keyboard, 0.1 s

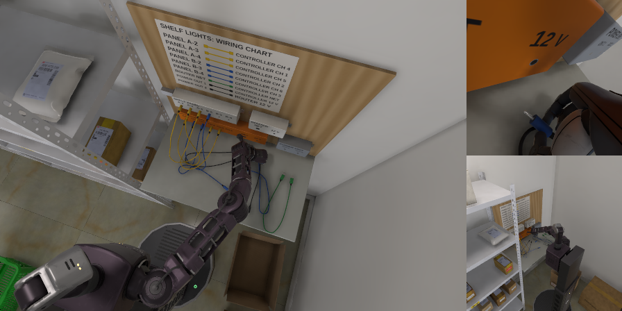R 127 1106 372, -4 100 3, 99 4 11, 2, tips 15 28 90, 16 48 91, 6 38 54, -9 35 48, -18 35 43. Base. Camera 1977, 1 94 33, 100 -1 0

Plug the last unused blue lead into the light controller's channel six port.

> r27 w3 i5 j3 x2
